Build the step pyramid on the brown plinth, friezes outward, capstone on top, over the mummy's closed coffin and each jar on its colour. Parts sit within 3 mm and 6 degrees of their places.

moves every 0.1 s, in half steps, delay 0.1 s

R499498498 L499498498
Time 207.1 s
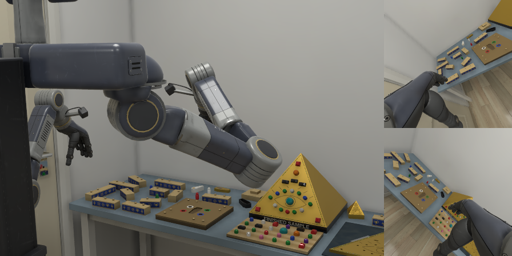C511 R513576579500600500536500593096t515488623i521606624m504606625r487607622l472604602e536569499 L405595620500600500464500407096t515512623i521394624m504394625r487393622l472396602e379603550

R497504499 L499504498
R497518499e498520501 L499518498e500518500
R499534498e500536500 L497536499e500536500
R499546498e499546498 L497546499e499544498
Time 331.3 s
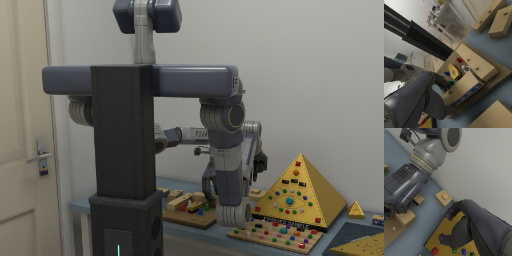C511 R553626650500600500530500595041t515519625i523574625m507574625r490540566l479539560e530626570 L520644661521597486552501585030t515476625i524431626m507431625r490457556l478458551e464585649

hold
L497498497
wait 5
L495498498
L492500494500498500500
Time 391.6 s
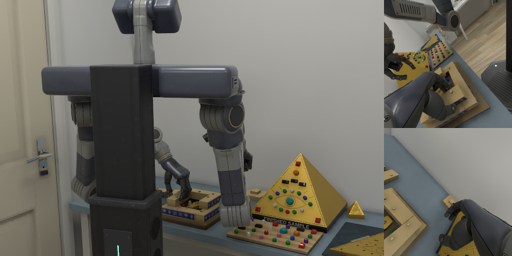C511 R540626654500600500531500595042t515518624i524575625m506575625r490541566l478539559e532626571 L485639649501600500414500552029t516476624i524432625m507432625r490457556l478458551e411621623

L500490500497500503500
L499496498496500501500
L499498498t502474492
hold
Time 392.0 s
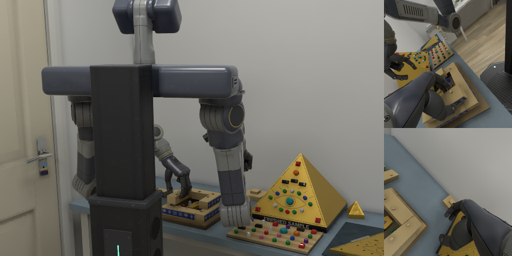C511 R540626654500600500531500595042t515518624i524575625m506575625r490541566l478539559e532626571 L485638650499600498414500552029t516476624i523432625m507432625r490457556l478458551e411620626

hold
hold
Lt502475493i499512497m499512496
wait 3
Lt501476493
hold
Lt501478493i499511497m500511496
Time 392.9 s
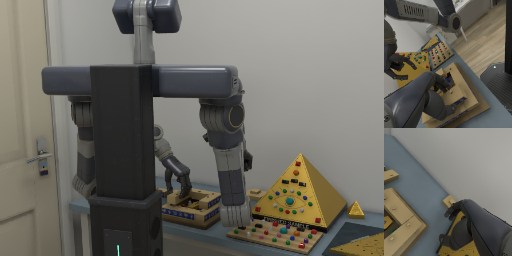C511 R540626654500600500531500595042t515518624i524575625m506575625r490541566l478539559e532626571 L485638650499600498414500552030t516476624i524432625m506432626r490457556l478458551e411620626

hold
hold
Lt502475493i498512497m499512496
Lt502474492i498513497m499513495
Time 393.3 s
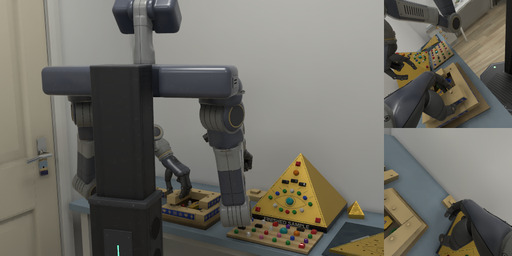C511 R540626654500600500531500595042t515518624i524575625m506575625r490541566l478539559e532626571 L485638650499600498414500552030t515476624i524432625m507431626r490457556l478458551e411620626

Lt502473492
Li499513496
Lt502474492
Lt502475492i499512496
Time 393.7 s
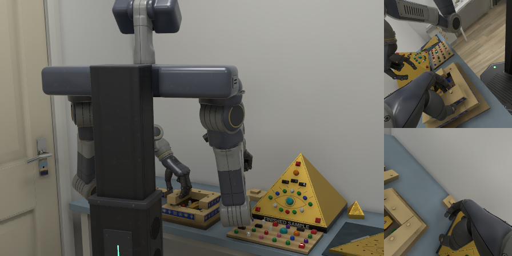C511 R540626654500600500531500595042t515518624i524575625m506575625r490541566l478539559e532626571 L485638650499600498414500552029t515476624i524432625m506432625r490457556l478458551e411620626

Lt502476493i498512497m499512496
L499498498502500499500
L497500497504502499500t503475492m499513495
L497504499
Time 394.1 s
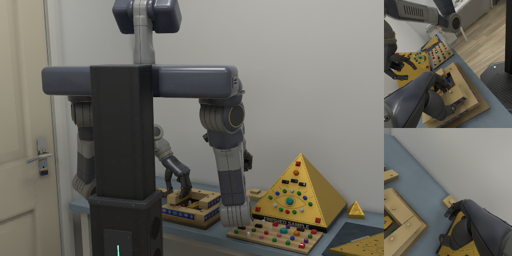C511 R540626654500600500531500595042t515518624i524575625m506575625r490541566l478539559e532626571 L485637650500600499415500552030t515476624i524431625m506431626r490457556l478458551e411620626

L498506501
L497504499
L497500497
L498500494
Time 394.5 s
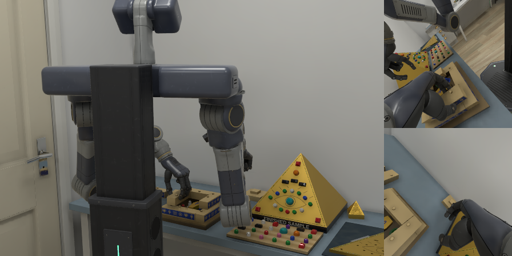C511 R540626654500600500531500595042t515518624i524575625m506575625r490541566l478539559e532626571 L485639650500600500415500552029t516476624i523431626m505432625r490457556l478458551e411621625

L502500493
Lt501475492m500512495
L502500499
L503500501
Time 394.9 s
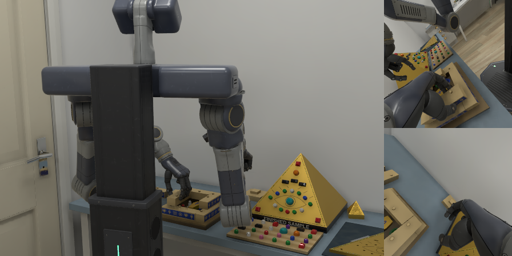C511 R540626654500600500531500595042t515518624i524575625m506575625r490541566l478539559e532626571 L485639649500600500415500553029t516476624i523431626m506432625r490457556l478458551e411621624

L501500502
L498498501
L496500501
L497504499
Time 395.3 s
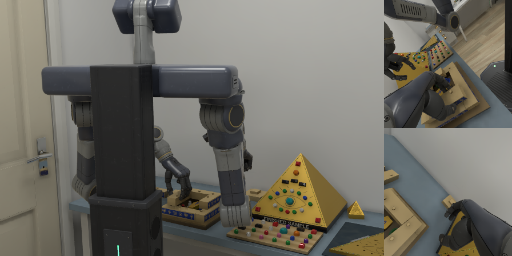C511 R540626654500600500531500595042t515518624i524575625m506575625r490541566l478539559e532626571 L485639650500600500415500553030t515476624i523431626m506431625r490457556l478458551e411621625

L499508496
Li499514496m500513495
hold
hold
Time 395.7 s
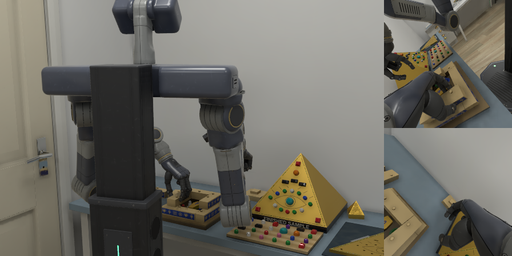C511 R540626654500600500531500595042t515518624i524575625m506575625r490541566l478539559e532626571 L485640649500600500415500553029t515476624i524431625m506431625r490457556l478458551e411621624

hold
hold
Lt501487497i499507498m500507498
Lt500499500i500500501m500501500
Lt500501500i500498500m500498500
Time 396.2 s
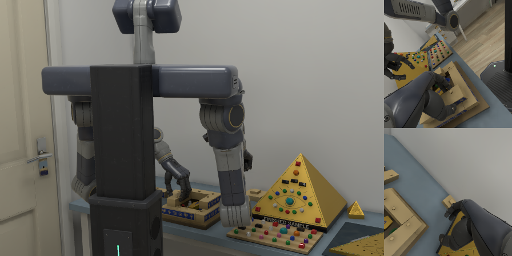C511 R540626654500600500531500595042t515518624i524575625m506575625r490541566l478539559e532626571 L485640649500600500415500553030t515476624i524432625m507431625r490457556l478458551e411621624

Lt500502500i500497500m500497500
Lt500503500i500496500m500497500
Lt500504500i500495500m500496500r500501502l500501501
L499500498t500503500i500497500r500503503l501502505
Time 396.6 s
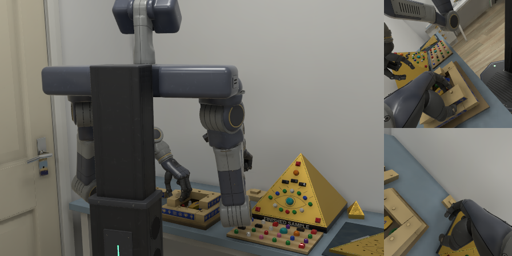C511 R540626654500600500531500595042t515518624i524575625m506575625r490541566l478539559e532626571 L485640649500600500415500553036t515479624i524428626m507428626r490457556l478458551e411621624

Lt500501500r500502506l500501504
Lr500501504l501502504
Li499500500l501501504
Lr500500502l501501504
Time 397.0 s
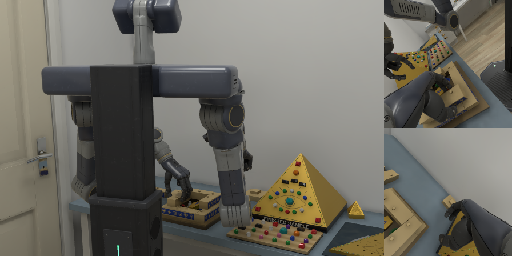C511 R540626654500600500531500595042t515518624i524575625m506575625r490541566l478539559e532626571 L485640649500600500415500553042t515482624i524425626m507425626r490460561l478460555e411621624

Lr500500502l500500503
Lr500500502
Lr500500502
Lr500500502
L499494498t500501500i500499500m500499500
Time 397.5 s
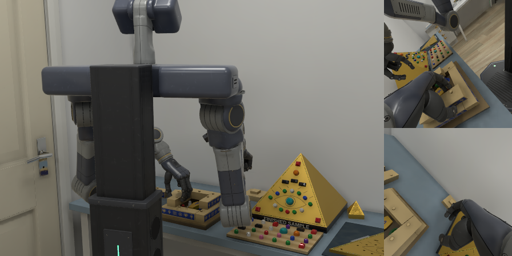C511 R540626654500600500531500595042t515518624i524575625m506575625r490541566l478539559e532626571 L485640649500600500415500553042t515482624i523425626m507425626r490460565l478461560e411621624

L499486498
L497472499
L496454499499498498500
L489454504499492498500
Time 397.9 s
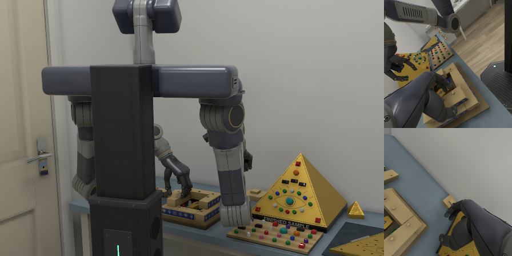C511 R540626654500600500531500595042t515518624i524575625m506575625r490541566l478539559e532626571 L485636649500600500415500552043t515482624i523424626m507424626r490460566l478461560e411620626

L474472509500482500500
L451488517500468500500
L426496525500454500500
L408498534500442500500
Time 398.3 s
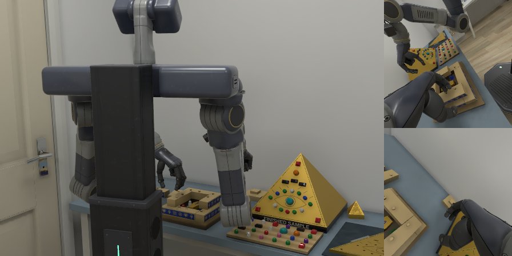C511 R540626654500600500531500595042t515518624i524575625m506575625r490541566l478539559e532626571 L477630653501600500407501536043t515482624i523424626m507424626r490460566l478461560e409621623

L395498538501432502500
L387500541501428502500
L386500543501426502500
L386502543501426502500
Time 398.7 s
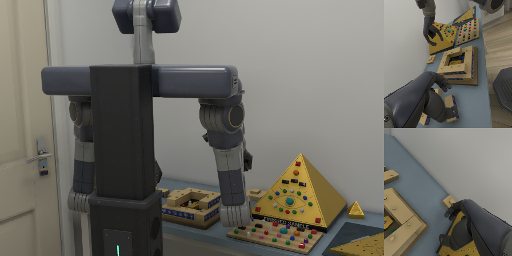C511 R540626654500600500531500595042t515518624i524575625m506575625r490541566l478539559e532626571 L454630661501600500401501485043t515482624i523424626m507424626r490460566l478461560e412626605

L386504543501426502500
L388514543501428502500
L390530542501430502500
L402542536501438502500
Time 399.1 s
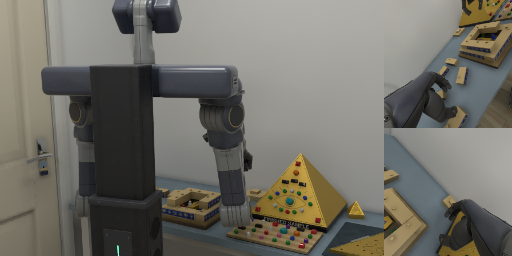C511 R540626654500600500531500595042t515518624i524575625m506575625r490541566l478539559e532626571 L429632671501600500424501435043t515482624i523424626m507424626r490460566l478461560e417627597

L421546529501450502500
L446542521501464502500
L468534511501480502500
L485522505501490502500
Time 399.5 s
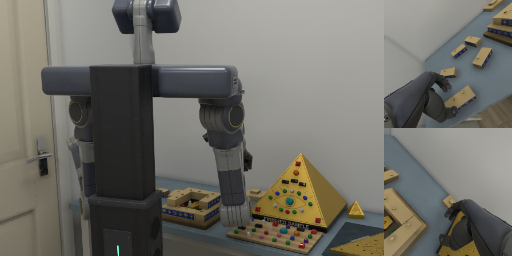C511 R540626654500600500531500595042t515518624i524575625m506575625r490541566l478539559e532626571 L414642677500600500450500413043t515482624i523424626m507424626r490460566l478461560e422627594

L496512501
hold
hold
hold
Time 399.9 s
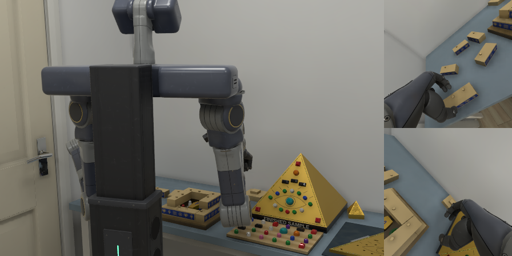C511 R540626654500600500531500595042t515518624i524575625m506575625r490541566l478539559e532626571 L413644677500600500453500412043t515482624i523424626m507424626r490460566l478461560e424627592

L501510497
L501522496
L501528496
L501528496
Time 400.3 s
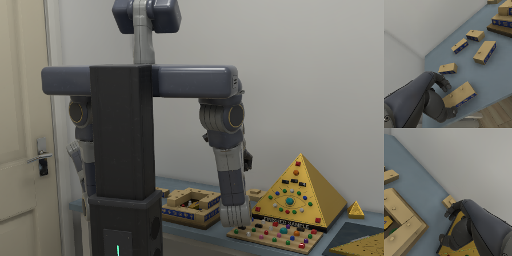C511 R540626654500600500531500595042t515518624i524575625m506575625r490541566l478539559e532626571 L413648677500600500453500412043t515482624i523424626m507424626r490460566l478461560e425626591

L499520498
L499512498
L499504498
hold
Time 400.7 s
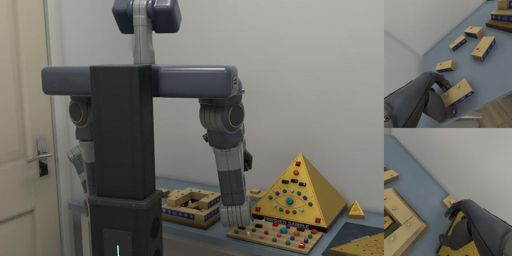C511 R540626654500600500531500595042t515518624i524575625m506575625r490541566l478539559e532626571 L413652677500600500453500412043t515482624i523424626m507424626r490460566l478461560e427626590

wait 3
Lt500495500i500506500m500506500
hold
Lt500495500i500506500m500506500
Lt500496500i500506500m500505500
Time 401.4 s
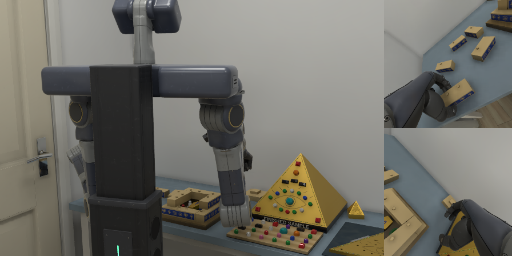C511 R540626654500600500531500595042t515518624i524575625m506575625r490541566l478539559e532626571 L413652677500600500453500412035t515479624i523428626m507429626r490460566l478461560e427626590

Lt500496499i500504499m499503499
Lt501484496i499508498m499507497r500499498l501499498
Lt502472491i499513496m499512495r500500497
Lt503469489i498515495m500514494r500500497l501500497
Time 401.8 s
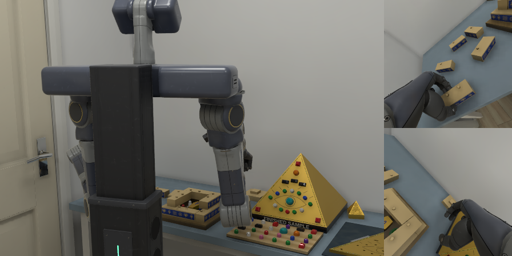C511 R540626654500600500531500595042t515518624i524575625m506575625r490541566l478539559e532626571 L413652677500600500453500412031t515478624i524432626m506432625r490460565l479461559e427626590

L501496497t503469490i498516495m500515494r500500497l500500497
L501488497r500500497
L499470498r500500497l500500498
L499444498t503471490r500500497l501499498
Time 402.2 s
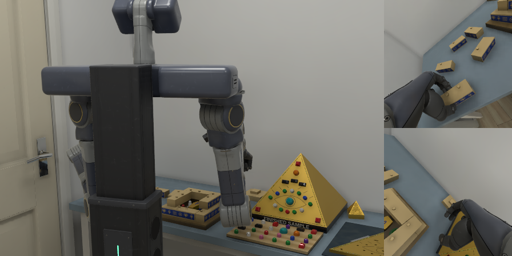C511 R540626654500600500531500595042t515518624i524575625m506575625r490541566l478539559e532626571 L413651677500600500453500412029t515476624i524432625m507432625r490460561l479460555e427626590

L508422497t503472491i498515496m499514495l501499498
L520410495t503473491i498514496m499513495r500499498l500499498
L542418492t503474492l500500498
L569440487500502500500t503475492r499499498l500499498
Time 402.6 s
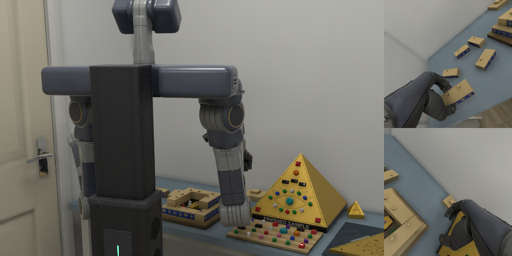C511 R540626654500600500531500595042t515518624i524575625m506575625r490541566l478539559e532626571 L415635676499600501453500412029t515476624i523432625m507432625r490460558l479459553e420627595

L597466480m499512496r499499499l500499499
L615486471500502500500t502475493i499513497
L622496462499502498500r500498499
L622498456499504498500t502476493i499513496
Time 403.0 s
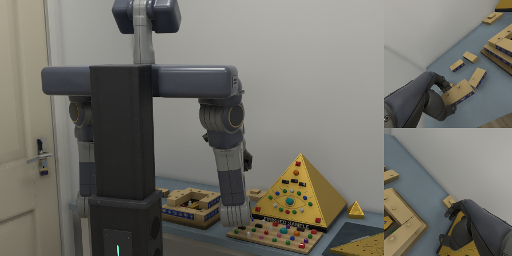C511 R540626654500600500531500595042t515518624i524575625m506575625r490541566l478539559e532626571 L435627673499600500452500412030t515476624i523432626m506432625r490458557l478458551e420627594

L620498450
L617498445t502477493m499511496e499498484
L612500438499502498500i498512497e493498498
L608500431499504498500e479502526
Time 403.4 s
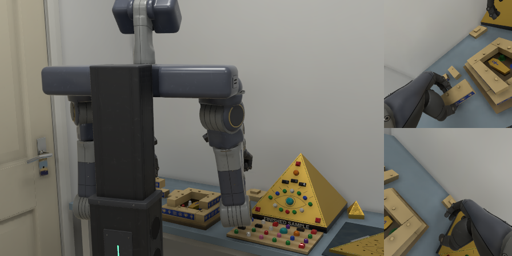C511 R540625654500600500531500595042t515518624i524575625m506575625r490541566l478539559e532626571 L461627662499600500450500413030t515476624i524432625m506432625r490457556l478458551e421626589

L605500424t502475493i498513497m500512496e470502565
L598498422500502500500i499514496
L585500427500502500500
L569500436499502498500
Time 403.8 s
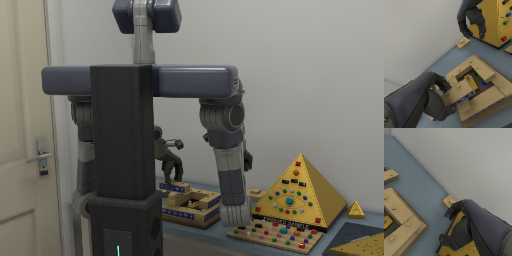C511 R540626654500600500531500595042t515518624i524575625m506575625r490541566l478539559e532626571 L484627646499600500448500415030t515476624i523432626m506432625r490457556l478458551e415626604

L550502449t502476493i498513496
L531510466
L512522481
L502534493
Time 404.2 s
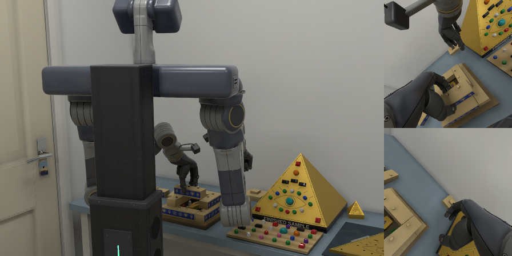C511 R540626654500600500531500595042t515518624i524575625m506575625r490541566l478539559e532626571 L496628636499600501447500415030t515477624i523432625m506432625r490457556l478458551e420624618

L499538498
L497532499e483510438
L499522498e491506448
L499512498e497502467
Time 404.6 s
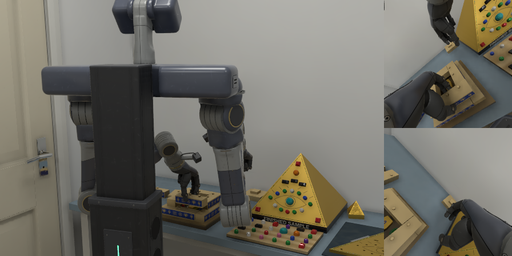C511 R540626654500600500531500595042t515518624i524575625m506575625r490541566l478539559e532626571 L497636635500600500447500415030t515477624i523432625m506432625r490457556l478458551e417626606

L499506498
hold
hold
hold
